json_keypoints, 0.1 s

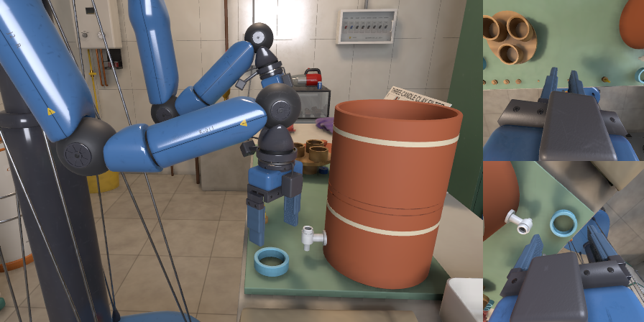R 487 -60 904, 0 -1 -100, -45 -89 0, 86. L 428 301 1029, 35 5 -94, 9 -100 -2, 24. Base. Camera 610 -586 1223, -32 89 -33, 94 33 -1
{"right": {"points": [486.3, -59.0, 1023.8, 510.5, -12.6, 903.6, 462.8, -107.1, 904.1]}, "left": {"points": [386.2, 294.1, 1141.7, 430.0, 278.8, 1028.9, 426.1, 322.3, 1029.9]}, "base": [0.0, 0.0, 0.000]}

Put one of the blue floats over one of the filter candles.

{"right": {"points": [481.7, -55.2, 997.9, 507.1, -8.8, 877.9, 456.4, -101.7, 877.9]}, "left": {"points": [384.5, 294.3, 1141.5, 428.1, 279.2, 1028.6, 424.3, 322.7, 1029.7]}, "base": [0.0, -0.1, 0.000]}
